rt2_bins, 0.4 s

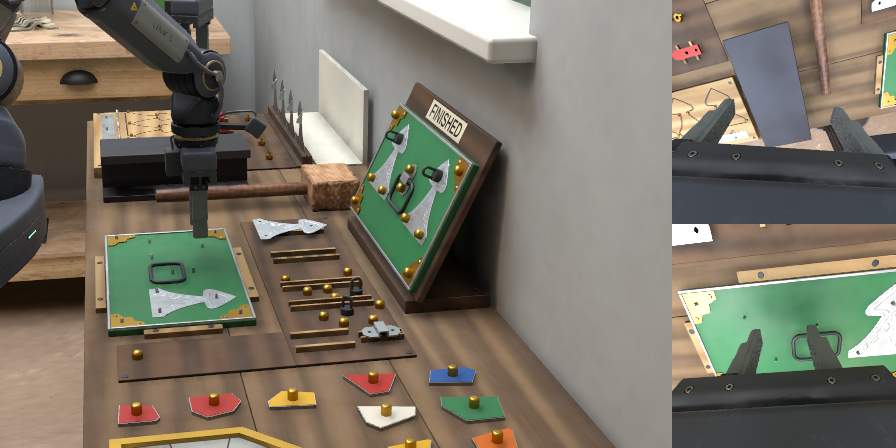R 421 93 65, 0 -1 -100, 32 -95 0, 50. L 330 451 227, 0 0 -100, 0 -100 0, 110. Base. Camera 808 -1399 590, -12 94 -32, 99 13 1

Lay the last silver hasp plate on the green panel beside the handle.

0 161 192 128 128 128 129 138 128 128 128 128 128 128 0 128 128 128
